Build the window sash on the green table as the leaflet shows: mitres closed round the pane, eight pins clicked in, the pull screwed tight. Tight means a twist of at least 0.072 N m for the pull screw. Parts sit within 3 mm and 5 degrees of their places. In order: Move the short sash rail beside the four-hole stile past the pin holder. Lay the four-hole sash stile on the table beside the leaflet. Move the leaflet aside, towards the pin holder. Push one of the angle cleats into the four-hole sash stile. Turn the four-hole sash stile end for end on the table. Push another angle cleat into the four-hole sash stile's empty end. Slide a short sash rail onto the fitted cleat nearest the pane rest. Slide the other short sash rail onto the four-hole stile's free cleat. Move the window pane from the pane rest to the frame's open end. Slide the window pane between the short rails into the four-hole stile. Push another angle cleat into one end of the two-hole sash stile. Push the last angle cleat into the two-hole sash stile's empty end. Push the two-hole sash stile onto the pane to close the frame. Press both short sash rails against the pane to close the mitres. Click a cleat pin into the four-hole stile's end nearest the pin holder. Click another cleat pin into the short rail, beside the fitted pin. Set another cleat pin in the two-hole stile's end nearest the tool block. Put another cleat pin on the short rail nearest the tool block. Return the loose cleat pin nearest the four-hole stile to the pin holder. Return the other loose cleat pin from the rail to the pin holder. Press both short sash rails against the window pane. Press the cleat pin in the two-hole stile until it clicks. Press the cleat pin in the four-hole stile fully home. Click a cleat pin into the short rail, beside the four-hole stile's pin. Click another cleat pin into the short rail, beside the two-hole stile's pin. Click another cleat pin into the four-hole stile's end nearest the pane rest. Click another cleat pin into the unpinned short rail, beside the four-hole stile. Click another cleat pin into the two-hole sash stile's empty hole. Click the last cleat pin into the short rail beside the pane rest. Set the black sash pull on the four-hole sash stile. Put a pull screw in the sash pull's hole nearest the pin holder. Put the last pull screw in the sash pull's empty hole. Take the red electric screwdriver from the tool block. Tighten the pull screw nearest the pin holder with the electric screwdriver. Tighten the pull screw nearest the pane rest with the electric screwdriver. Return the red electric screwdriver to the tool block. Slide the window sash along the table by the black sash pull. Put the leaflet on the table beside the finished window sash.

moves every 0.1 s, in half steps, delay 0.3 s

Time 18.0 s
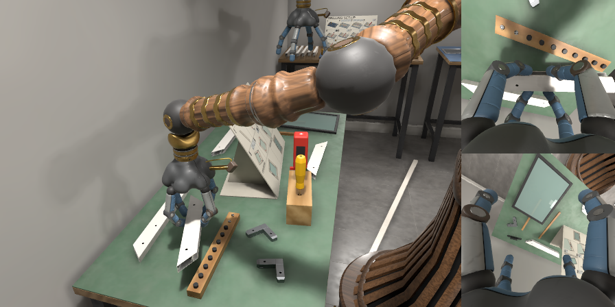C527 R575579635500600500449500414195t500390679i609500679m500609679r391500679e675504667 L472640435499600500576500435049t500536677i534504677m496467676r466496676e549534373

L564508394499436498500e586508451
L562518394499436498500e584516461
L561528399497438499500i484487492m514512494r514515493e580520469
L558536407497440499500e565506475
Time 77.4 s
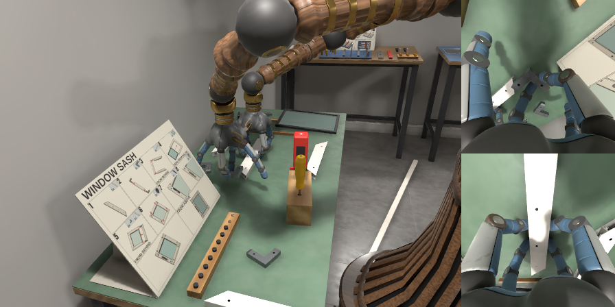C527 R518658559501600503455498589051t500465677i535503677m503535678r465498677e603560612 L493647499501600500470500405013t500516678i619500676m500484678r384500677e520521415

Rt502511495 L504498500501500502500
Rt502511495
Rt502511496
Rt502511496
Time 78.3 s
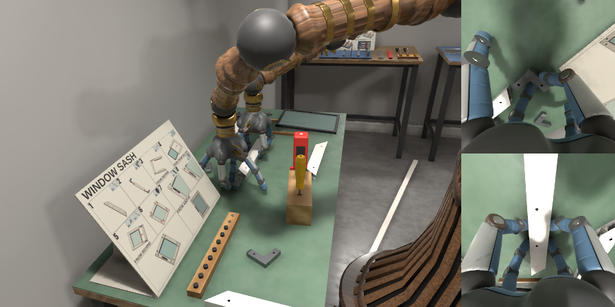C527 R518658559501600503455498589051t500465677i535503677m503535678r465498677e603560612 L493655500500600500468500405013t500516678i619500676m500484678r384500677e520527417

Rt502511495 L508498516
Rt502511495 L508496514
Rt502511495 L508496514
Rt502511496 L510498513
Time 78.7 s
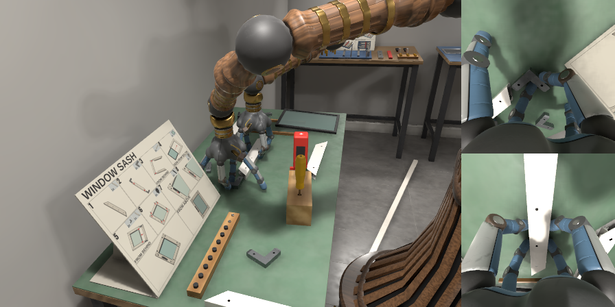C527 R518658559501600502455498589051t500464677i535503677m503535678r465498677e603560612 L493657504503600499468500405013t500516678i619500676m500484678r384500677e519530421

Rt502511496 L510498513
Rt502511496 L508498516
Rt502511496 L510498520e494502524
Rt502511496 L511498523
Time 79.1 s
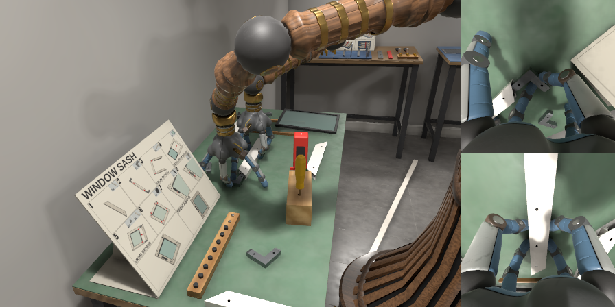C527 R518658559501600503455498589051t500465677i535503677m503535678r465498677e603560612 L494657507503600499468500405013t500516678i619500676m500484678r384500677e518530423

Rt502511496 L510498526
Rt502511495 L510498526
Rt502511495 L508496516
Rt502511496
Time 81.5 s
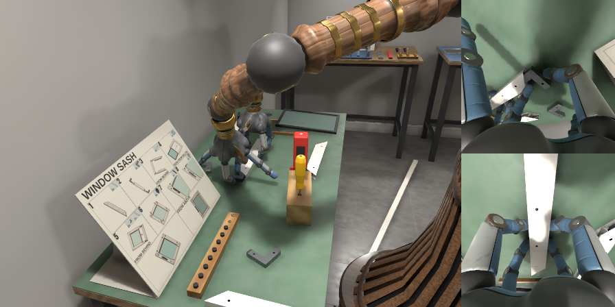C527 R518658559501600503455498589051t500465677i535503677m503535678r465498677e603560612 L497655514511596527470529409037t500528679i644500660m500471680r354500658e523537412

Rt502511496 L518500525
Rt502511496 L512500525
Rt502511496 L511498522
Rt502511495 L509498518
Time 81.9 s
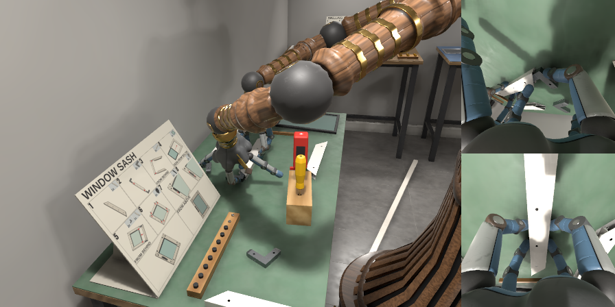C527 R518658559501600503455498589051t500465677i535503677m503535678r465498677e603560612 L502654515515588544472547416036t500528679i644500659m500472679r354500657e533546399

Rt502511495 L508498514
Rt502511496 L505498509
Rt502511496
Rt502511496
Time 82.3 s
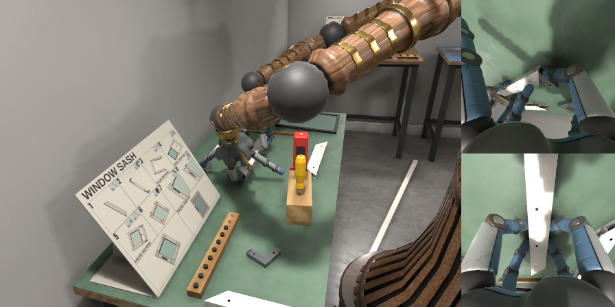C527 R518658559501600503455498589051t500465677i535503677m502535678r465498677e603560612 L503654519515588544473547416036t500528679i644500659m500472679r354500657e532547402

Rt502511496
Rt502511496 Lt500499499
Rt502511496 L503498503
Rt502511495 L504498505
Rt502511495 L504498505
Rt502511496
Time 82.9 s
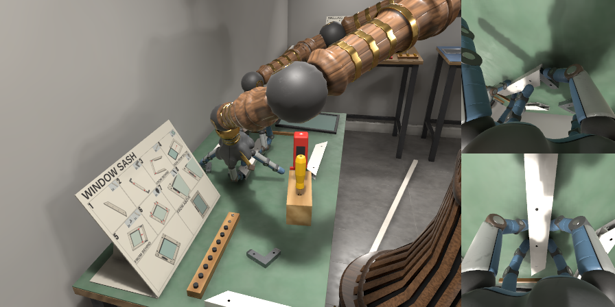C527 R518658559501600503455498589051t500465677i535503677m502535678r465498677e603560612 L504654520515588544473547416037t500528679i644500659m500472679r354500657e531548402

Rt502511496 Lt500498499
Rt502511496 Lt500497499
R502496499t502511496 L502496499e496498506
R502478499t502511496 L497490482e500492494
R502458499502494499500t502511495 L490482463496502501500
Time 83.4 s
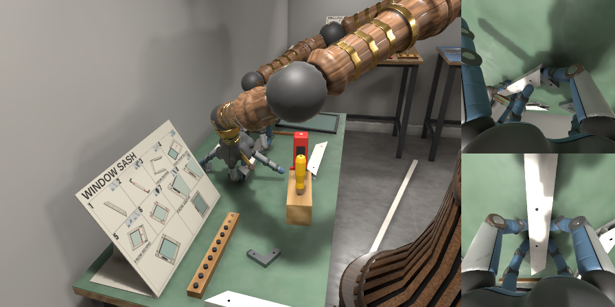C527 R518658559501600503455498589051t500465677i535503677m502535678r465498677e603560612 L504654520515589544473547416037t500529679i644500659m500472679r354500657e531548403

R503452501502468499500t502512495m486481490 L484464448481500505500
R503456501500442500500t502512495e488466509 L483444440466500511500t500501501
R503464503497428499500t502512495e488466507 L485428435463508515500
R502470506497420497500t502512495e489470504 L489418429465514516500
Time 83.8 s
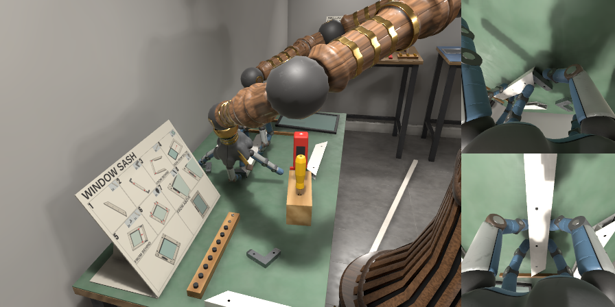C527 R518652559501600503451498587051t500464677i535503678m502535678r465498677e602558613 L502652515515590541472544415035t500526678i644500659m500472679r354500657e532545400

R501476504499418496500t502512495e490474502 L497410422477524513500
R501478502497420499500t502512495e491476504 L506406416488532509500
R503480501497420499500t502512495e490478502 L512414405493524505500
R503478503497418497500t502512495e492478501 L520428398493508503500
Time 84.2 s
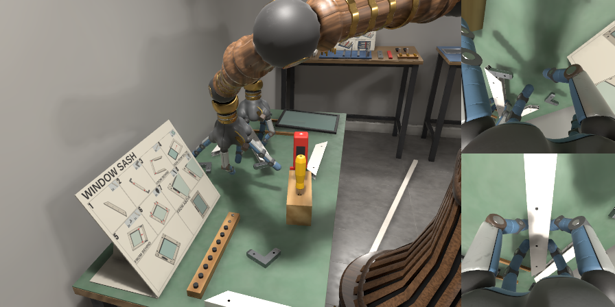C527 R518646560501600503411499546051t500464678i535503678m503535678r465498677e601551616 L498636499506598517462518409036t500528679i644500659m500472679r354500657e526522400

R501478504497418497500t502512495e491480499 L525452389493486498500
R500482506497420499500t502512495e494480502 L530474383492466497500
R499488509497420499500t502512495e494484500 L533500380492446497500
R500490511499418498500t502512495e496486500 L535518381492434495500
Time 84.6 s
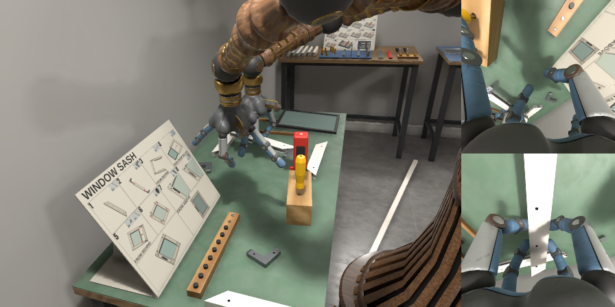C527 R518641560500600502401501484051t500464678i535503678m503535678r465498677e600545618 L501619477503599511451511414036t500528679i644500659m500472679r354500657e535503386

R499500509499418498500t502512495e493492494 L537536387492428495500
R500510506499420498500t502512495e492496490 L537546391492426497500
R502514506499420498500t502512495e495500491 L537558396491426499500
R502514506497418499500t502512495e495500493 L537564402491426499500
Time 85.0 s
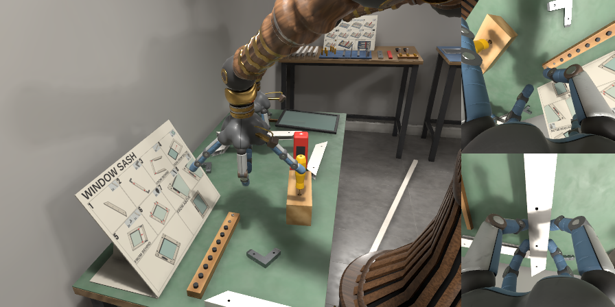C527 R517640562500600502430501429051t500464678i535503678m503535678r465498677e599541619 L508621450502600507492507401036t500528679i644500659m500472679r354500657e551497369

R500514506497418499500t502512495e495502491 L535562418494434500500
R502516506500418500500t502512495e494504490 L530554433494444500500
R501522504500418500500t502512495e492506486 L522538451496458500500
R501528504500422500500t502512495i482485491e492508484 L515526466496472501500
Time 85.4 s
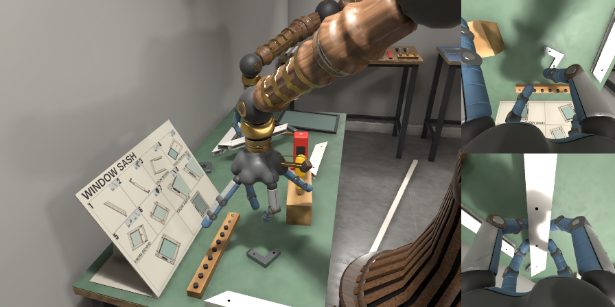C527 R517643563500600500485500401051t500464678i535503678m503535678r465498677e599540619 L515634427501600503548502412036t500528679i644500659m500472679r354500657e565502358

R503538503500440500500t502512495 L508512482498486501500
R503546501500462500500t502512495
R503542501504482500500t502512495
R503528501508496499500t502512495
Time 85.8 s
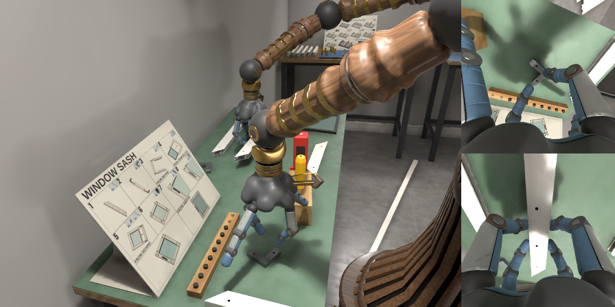C527 R516650563500600500544500410051t500464678i535503678m503535678r465498677e598541618 L519643417500600500571500430036t500528679i644500659m500472679r354500657e573510353

R504512499506500500500t502512495
Rt502512495
Rt502512495m486482492r514514494
Rt502512495
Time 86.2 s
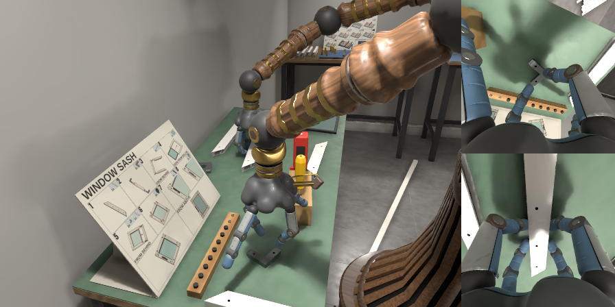C527 R516658564501600502555501416051t500464678i535503678m503535677r466498677e597545614 L519642417500600500571500430036t500528679i644500659m500472679r354500657e574510353

Rt502512495
Rt502512494
Rt502512494 L503502501
Rt502512495 L504520499
Rt502512495 L504538499498498501500
Rt502512495 L504552499
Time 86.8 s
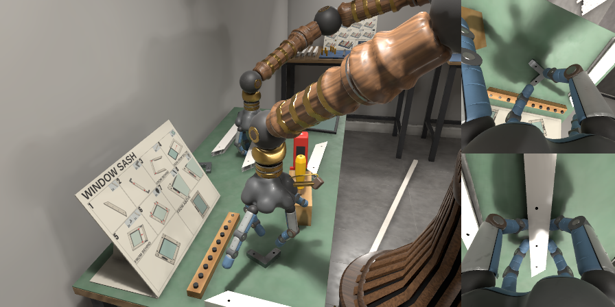C527 R516658563501600502555502416051t500464678i535503678m503535677r466498677e597546614 L519642417500600500571500430036t500528679i644500659m500472679r354500657e573510353

Rt502512495 L502556499
Rt502512495 L502546499
Rt502512495 L503530501e488524509
Rt502512495 L504512500
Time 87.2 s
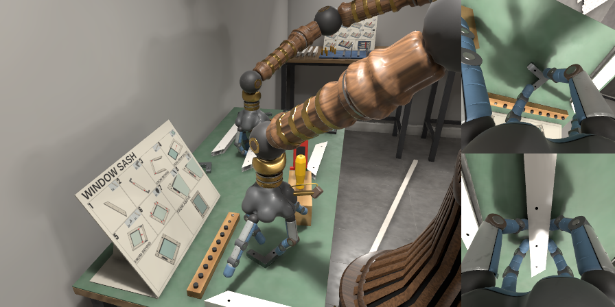C527 R516658563501600502555502416051t500464677i535503678m503535677r466498677e597546614 L519650417501600500572499430036t500528679i644500659m500472679r354500657e572516353

Rt502512495
Rt502512495 L503502501t500501500
Rt502513495
Rt502513495 Lt500498500m500502500
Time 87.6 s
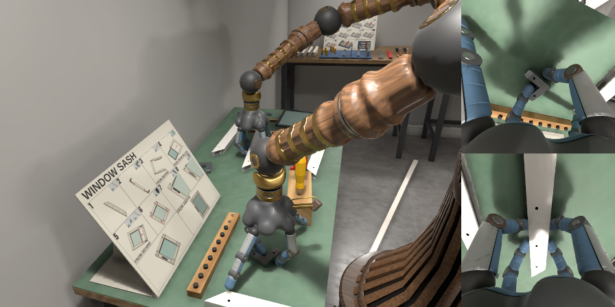C527 R516658563501600502555502416051t500464677i535503678m503535677r466498677e597546614 L519658417500600500572499430035t500527679i644500659m500472678r354500657e571521355

Rt502513495 Lt500496501m500504501
Rt502513495
Rt502513495 Lt500495500m500504500
Rt502513494i481486490 Lt500494500m500505500
Rt502513494m486483492 Lt500494500m500505500
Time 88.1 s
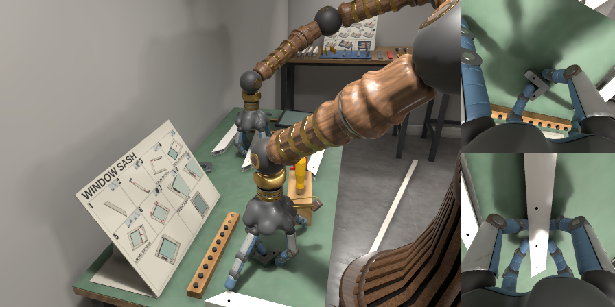C527 R516658563501600502555502416051t500464678i535503678m503535677r466498677e597546613 L519658417500600499572499430031t500525679i644500659m500475679r354500657e571522355

Rt502513494 L503502501501500502500t500495500m500505500
Rt502512495 Lt500494500m500505500
Rt502512494 Lt500494500m500505500
Rt502512494 Lt500497498i501500499m500505497r501500501
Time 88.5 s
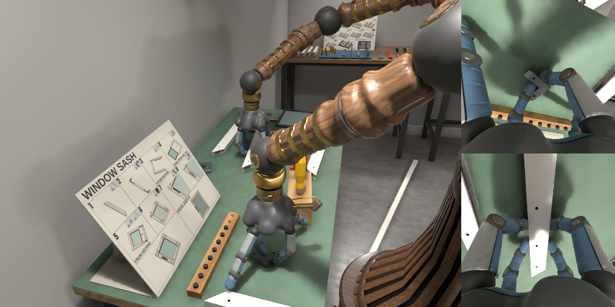C527 R516658563501600502555502416051t500464678i535503678m503535677r466498677e597546613 L519658417500600499572499430019t500519679i644500659m500480679r354500657e571521355

Rt502513494 Lt500492494i498500501m500513492r506500505
Rt502513495 Lt500487491i494500505m500520487r507500506
Rt502513495 L501498502t500486492i492500506m500520488r508500506
Rt502513495 L503478501i493500505r508500506
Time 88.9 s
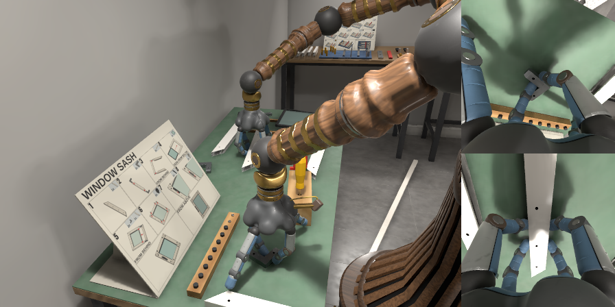C527 R516658563501600502555502416051t500464677i535503678m503535677r466498677e597546613 L519658416500600499572500430015t500516680i644500660m500482679r354500658e571521354

Rt502513494 L501454502500502500500i495500503r508500506
Rt502513494 L497428503500510500500i499500501r508500505
Rt502513494e494500490 L492414512500522500500r508500505e487430505
Rt502513494 L485432549500546500500i503500498r508500505e453440527
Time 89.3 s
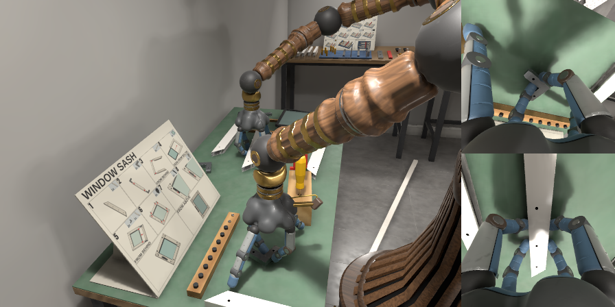C527 R516658563501600502555502416051t500464678i535503678m503535677r466498677e597546614 L519655417500600500572500430013t500515678i630500671m500483678r364500665e572521354

Rt502513494 L479460590500570500500r508500505
R501500502t502513494 L475476613500582500500r509500505
Rt502512494 L477482616499584498500r508500504
Rt502512494 L481486617499582498500e403492583
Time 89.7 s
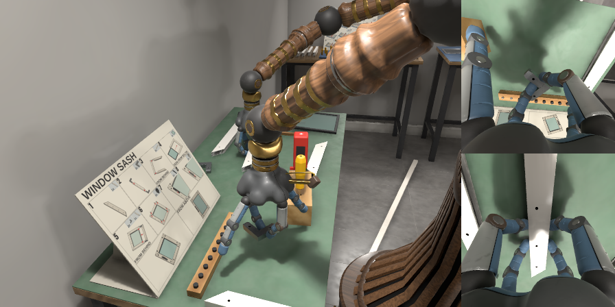C527 R517658563500600502555502416051t500464678i535503678m502535677r466498677e597546614 L516640424499600500550500414013t500515678i628500672m500483678r374500672e568507356

Rt502512495 L482486619500582500500r504500502e409492587
Rt502513495 L482486619501582502500e417496590
Rt502513495 L482488619502580499500e423500594
Rt502513494 L481488621502576499500
